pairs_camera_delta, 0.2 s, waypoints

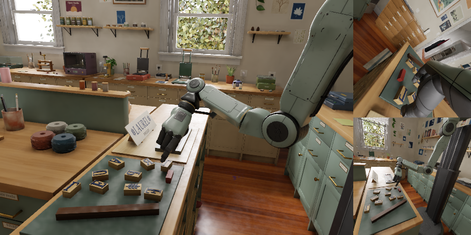R -29 129 810, -36 87 34, -33 22 -92, 48, tips 19 10 149, 20 102 150, 8 52 89, -14 48 79. Base. Camera 1305, 4 -95 -31

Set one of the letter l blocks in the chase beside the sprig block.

position x=+0 y=+3 z=+2 rotation rx=-0.1 ry=+0.2 rz=+0.0 grip=-1 thumb thumb_x=+0 thumb_y=+1 thumb_z=+0 index index_x=+0 index_y=+1 index_z=+0 middle middle_x=+0 middle_y=+0 middle_z=+0 ring ring_x=+0 ring_y=+0 ring_z=-1 | base forward=+0 left=+0 turn_left=+0.1
